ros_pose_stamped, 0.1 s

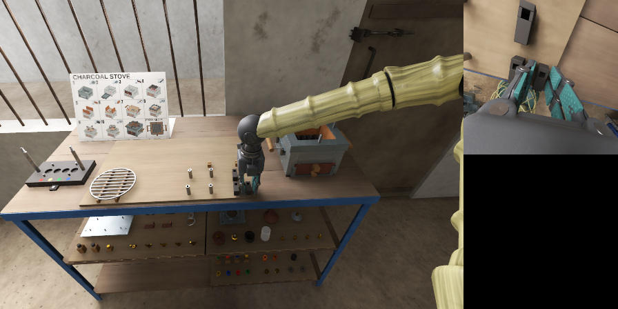R 655 -152 37, 0 0 -100, -7 -100 0, 29. Base. Head -9 39. Camera 134 -13 618, 76 -12 -64, -15 -99 0
pose: {position: {x: 0.6547, y: -0.1519, z: 0.0370}, orientation: {x: -0.999, y: 0.036, z: -0.002, w: 0.001}}
gripper: {position: 0.0289}
base: {forward: 0.0000, left: 0.0000, turn_left: 0.000}
head: {pan: -0.151, tilt: 0.689}

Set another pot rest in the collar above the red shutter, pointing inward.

pose: {position: {x: 0.6548, y: -0.1523, z: 0.0367}, orientation: {x: -0.999, y: 0.036, z: -0.002, w: 0.001}}
gripper: {position: 0.0000}
head: {pan: -0.148, tilt: 0.689}
